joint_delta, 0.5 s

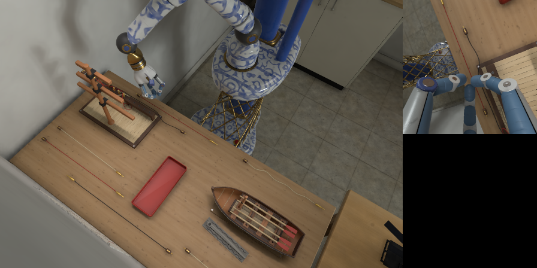R joints 41 36 6 96 17 64 9, 450 -194 162, -1 40 -92, 58 -74 -33, 7, tips 0 -15 144, 9 5 142, -8 5 142. Torso joints 590. Base. Camera 964 316 1152, -42 -22 -88, -55 83 6

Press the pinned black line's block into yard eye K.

R457555490530581457655519t500493503i510505504m490506504 B500500500
